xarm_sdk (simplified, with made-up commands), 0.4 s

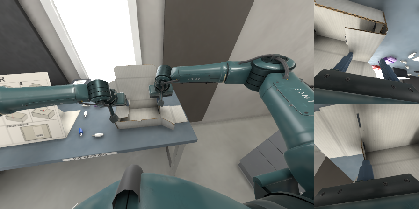R 561 -113 79, 42 1 -91, 1 100 1, 0. L 539 100 97, 60 -4 -80, 7 100 0, 79. Base. Camera 108 -15 450, 74 -15 -66, -19 -98 0
right.set_servo_cartesian([561.3, -113.5, 79.1, 179.1, 24.7, 179.3])
right.set_gripper_position(0)
left.set_servo_cartesian([539.3, 99.9, 96.8, 180.0, 37.2, 176.1])
left.set_gripper_position(608)
base.move(0.0, 0.0, 0.0)

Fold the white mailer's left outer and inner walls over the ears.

right.set_servo_cartesian([557.3, -115.8, 52.3, 179.5, 22.2, 179.4])
right.set_gripper_position(11)
left.set_servo_cartesian([540.7, 94.1, 73.7, 180.0, 36.8, 175.8])
left.set_gripper_position(611)
base.move(0.0, -0.1, 0.0)
